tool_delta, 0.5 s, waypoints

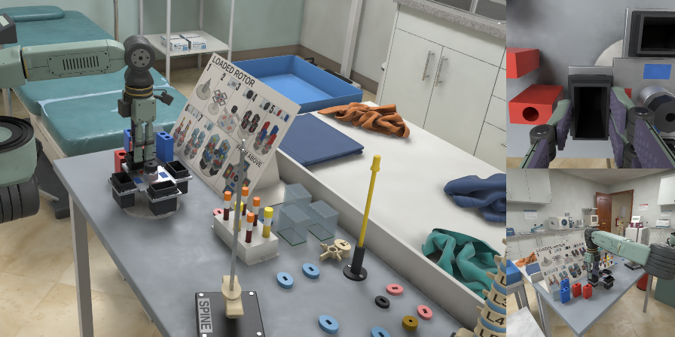R -224 673 1285, 0 100 0, 54 0 -84, 33. Base. Camera 788, 4 48 88, 100 -8 0

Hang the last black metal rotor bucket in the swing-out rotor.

R500500518500500500493 B500500500
